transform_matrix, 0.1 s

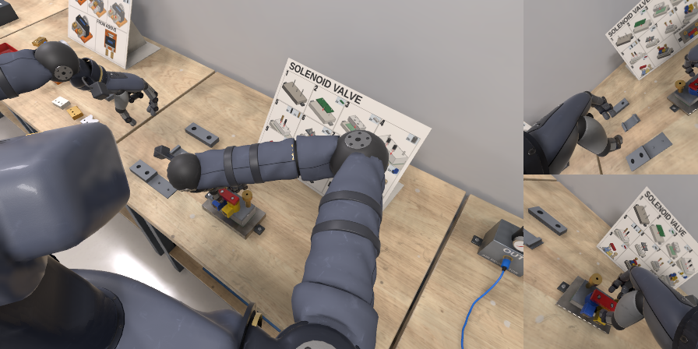R 454 22 116, -1 1 -100, 92 -40 -2, 22, tips 15 21 124, 15 73 125, 7 43 74, -10 40 66, -22 39 60. L 543 254 250, 0 0 -100, -86 50 0, 38, tips 16 -20 124, 24 -73 125, 6 -74 125, -10 -40 66, -21 -39 60. Base. Camera 22 -191 799, 59 16 -79, 23 -97 -3
right matrix: 0.399 0.917 -0.015 0.454 0.917 -0.399 0.010 0.022 0.004 -0.018 -1.000 0.116; gripper: 0.022; thumb: 0.015 0.021 0.124; index: 0.015 0.073 0.125; middle: 0.007 0.043 0.074; ring: -0.010 0.040 0.066; little: -0.022 0.039 0.060
left matrix: -0.502 -0.865 -0.002 0.543 -0.865 0.502 -0.004 0.254 0.004 0.000 -1.000 0.250; gripper: 0.038; thumb: 0.016 -0.020 0.124; index: 0.024 -0.073 0.125; middle: 0.006 -0.074 0.125; ring: -0.010 -0.040 0.066; little: -0.021 -0.039 0.060
base: 0.000 0.000 0.000

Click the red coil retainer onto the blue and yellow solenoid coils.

right matrix: 0.399 0.917 -0.014 0.450 0.917 -0.399 0.011 0.024 0.004 -0.017 -1.000 0.145; middle: 0.007 0.044 0.074; little: -0.021 0.039 0.060
left middle: 0.006 -0.074 0.124; ring: -0.010 -0.040 0.065; little: -0.021 -0.039 0.059
